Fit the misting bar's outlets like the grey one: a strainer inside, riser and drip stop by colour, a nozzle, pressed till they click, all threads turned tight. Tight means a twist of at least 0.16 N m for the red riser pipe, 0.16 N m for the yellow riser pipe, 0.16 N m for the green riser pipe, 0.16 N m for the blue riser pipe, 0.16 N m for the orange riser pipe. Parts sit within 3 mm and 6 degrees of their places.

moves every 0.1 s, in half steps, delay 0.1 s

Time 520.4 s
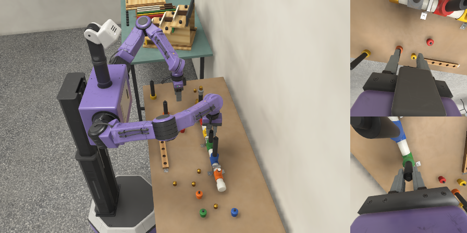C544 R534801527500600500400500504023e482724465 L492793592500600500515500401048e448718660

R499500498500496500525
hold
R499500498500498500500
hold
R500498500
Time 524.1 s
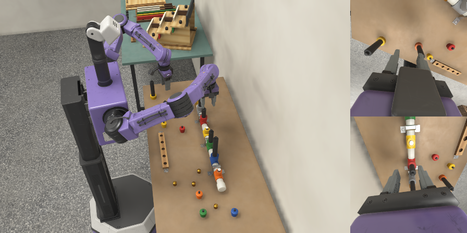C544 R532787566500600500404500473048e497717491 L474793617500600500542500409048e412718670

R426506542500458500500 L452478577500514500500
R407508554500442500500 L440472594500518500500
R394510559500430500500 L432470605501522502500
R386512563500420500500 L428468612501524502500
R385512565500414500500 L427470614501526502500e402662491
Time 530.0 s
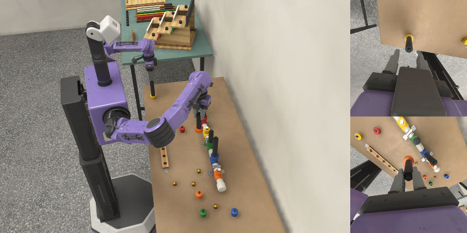C544 R519761516500600501593500462023e478709445 L450794643500600500514500401048e374760671

R567440377498456501500
R567442377498458499500
R569446376498458499500
R569470378498460499500
R565502384498462501500
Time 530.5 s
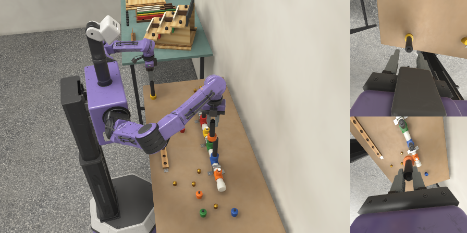C544 R533750492500600501600500491023e471709438 L450794643500600500514500401048e374760671

R551554410498466501500
R534600439500468500500
R519628468500476500500
R507634486
R501620496
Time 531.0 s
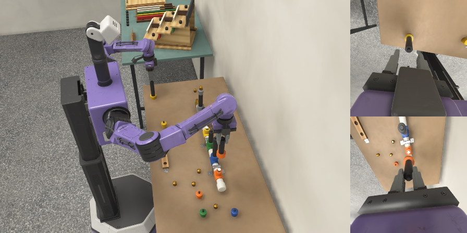C544 R541764478500600500599500513023e471715433 L450794643500600500514500401048e374760671

R500600500
R500574500
R500552500
R500532500
R498520501
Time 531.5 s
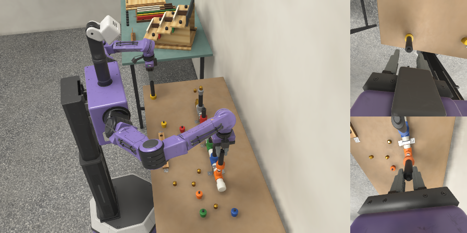C544 R541782478500600500599500515023e472722431 L450794643500600500514500401048e374760671

hold
hold
R500500500
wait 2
R498508509 L502518499
R496518516 L504536499
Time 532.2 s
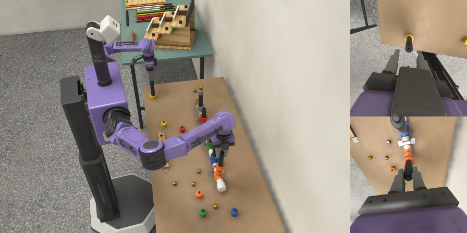C544 R541784478500600500599500515023e472723430 L450794643500600500514500401048e374760671

R496532516 L502556499
R497540511 L502566501e491528490
R499540504 L500560500e493526489
R501534502 L500546500e496522491
R500528500 L500526500e498512494
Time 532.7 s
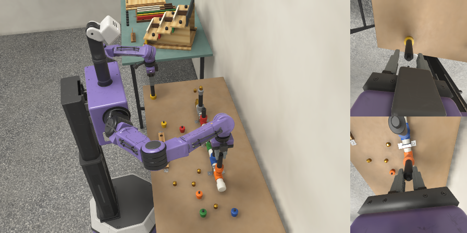C544 R541790480500600500599500515023e473724431 L451805643500600500514500401048e373763670

R500522500500492500500 L500514500500500500460
R498516501500454500500 L500504500500500500460
R498512501499410498500 L500502500500500500463
R498508501499376498500
R499506498500360500500
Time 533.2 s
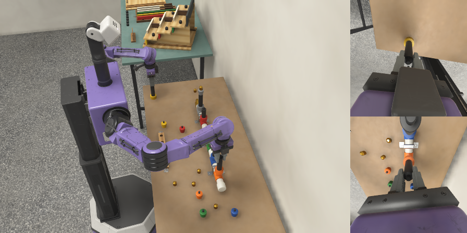C544 R541794480500600500591500542023e474726431 L451808643500600500514500401023e372764670

R499506498500356500500
R500504500500362500500
R500504500500400500500
R498502499500440500500 L498500499
hold
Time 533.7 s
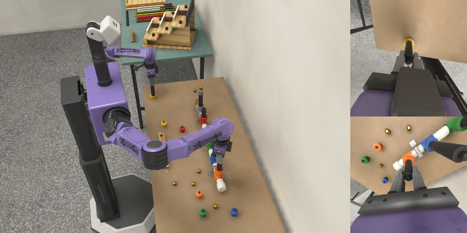C544 R541795480500600501526499596024e474724431 L451808643500600500514500401023e372764670

hold
L500500500
hold
R499502498500520500500 L501492498
R499502498500562500500 L503476495
R499502498500602500500 L514460484
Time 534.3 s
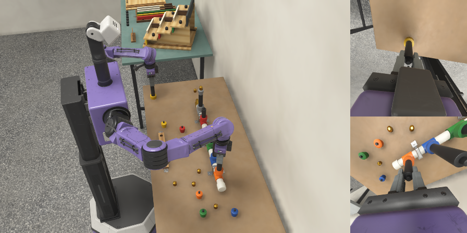C544 R541795480500600500522500598023e474724431 L451808643500600500514500401023e372764670

R499502498500628500500 L532450465500498500500
R499502498500636500500 L555448440
R499504498500640500500 L570448422500496500500
R499504498500640500500 L581450408
R499504498500640500500 L588450402499496498500
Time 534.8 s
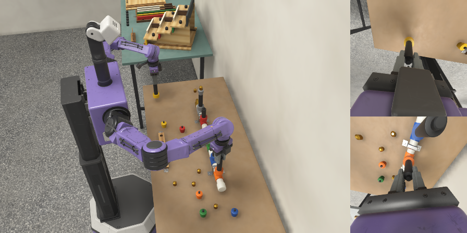C544 R541795480500600500585500552023e474725431 L458799636499600501515501401023e385746676

R499504498500640500500 L591450398498496499500
R498504499500640500500 L592450395498496499500
R498504499500640500500 L592450395498496499500e627402432
R498504499500640500500e501514496 L592450395498496499500e619424425
R498504499500640500500 L590450394498496499500e610440422
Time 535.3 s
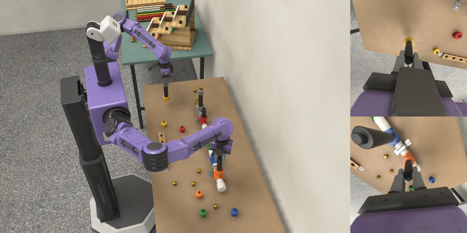C544 R541795480500600500591500460023e474726431 L476789616499600501518501402023e413713667

R498504499501640502500 L590450394498496499500e602450415
R498504499501640502500 L590450396498496499500e594460411
R498504499500640500500 L590450396498496499500e587468407
R498504499500640500500 L590450396499496498500e582476404
R498504499500640500500 L591450398499496498500e577484401
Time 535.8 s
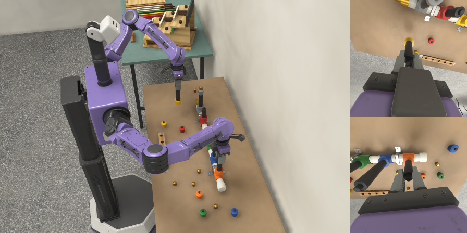C544 R541796480500600500519500402023e474729430 L494779596499600500521501402023e434703650

R498504499500640500500 L591450398499496498500e572492398
R498504499500640500500 L591450398498496499500e569498393
R498504499500640500500 L591450398499496498500e564506388
R498504499500640500500 L591450398499496498500e560516383
R498504501500640500500 L593454397499496498500e558528375
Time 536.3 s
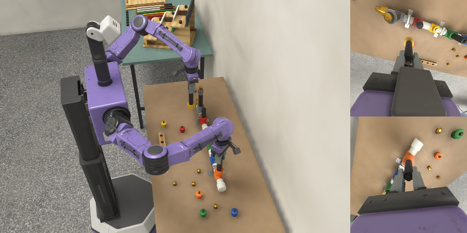C544 R541796480500600500430500429023e474730430 L512769576499600500523501403023e449701629

R498504501500640500500 L593462397499496498500e556542367
R498504501500640500500 L587488405499496498500e553558370
R498504501500640500500 L574528419
R498504501500640500500 L555560440
R498504501500640500500 L535574466
